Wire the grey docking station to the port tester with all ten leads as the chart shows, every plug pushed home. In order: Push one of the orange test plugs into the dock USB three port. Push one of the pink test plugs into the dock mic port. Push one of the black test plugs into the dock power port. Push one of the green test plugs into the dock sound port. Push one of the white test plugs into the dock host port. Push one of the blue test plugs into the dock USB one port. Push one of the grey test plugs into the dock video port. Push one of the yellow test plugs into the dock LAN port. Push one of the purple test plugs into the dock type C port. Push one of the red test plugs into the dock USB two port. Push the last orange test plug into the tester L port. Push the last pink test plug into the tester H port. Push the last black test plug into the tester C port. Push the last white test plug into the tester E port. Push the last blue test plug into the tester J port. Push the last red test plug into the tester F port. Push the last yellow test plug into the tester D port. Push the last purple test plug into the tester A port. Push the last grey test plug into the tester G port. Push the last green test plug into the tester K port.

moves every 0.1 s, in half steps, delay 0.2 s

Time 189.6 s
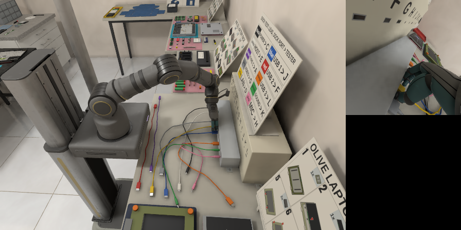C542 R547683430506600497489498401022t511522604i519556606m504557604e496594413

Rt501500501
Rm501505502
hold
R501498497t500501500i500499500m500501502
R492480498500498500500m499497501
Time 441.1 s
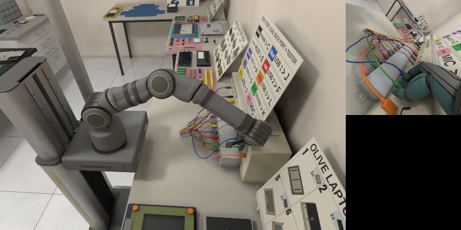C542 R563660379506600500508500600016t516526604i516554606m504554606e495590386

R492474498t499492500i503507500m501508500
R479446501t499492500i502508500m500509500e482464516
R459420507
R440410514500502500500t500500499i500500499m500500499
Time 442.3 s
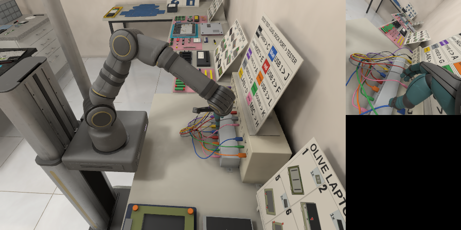C542 R541640396504600499534499594052t512507605i520572605m505572605e470563398

R431484596502544503500
R430484595502544503500
R432486594502544503500
R434484594502544503500
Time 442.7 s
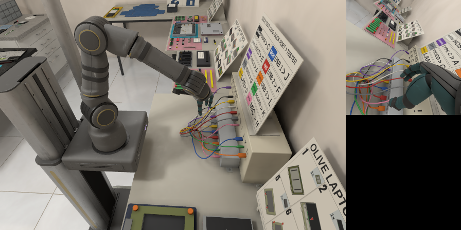C542 R529638413502600499558500582052t512507605i520572605m505572605e450553394

R436482593504544502500
R438482589504542502500
R449486573503534501500
R463490554501526502500
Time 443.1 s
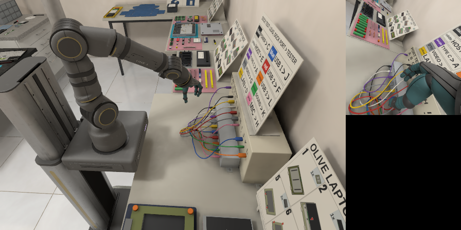C542 R517635429501600499577500564052t512507605i520572605m505572605e436552384

R479496530501516502500
R491498513
hold
hold
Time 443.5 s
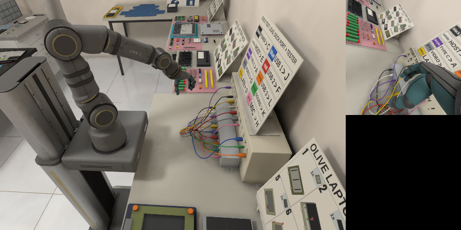C542 R511634438500600500585500552052t512507605i520572605m505572605e430552385

hold
hold
hold
hold
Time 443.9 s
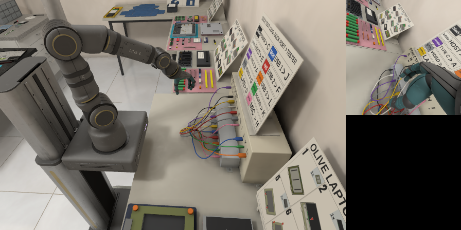C542 R511634438500600500586500552052t512507605i520572605m505572605e430552385

hold
hold
hold
hold
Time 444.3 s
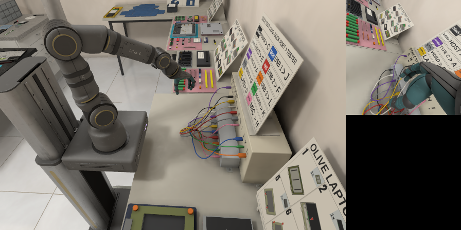C542 R511634438500600500586500552052t512507605i520572605m505572605e430552385

done
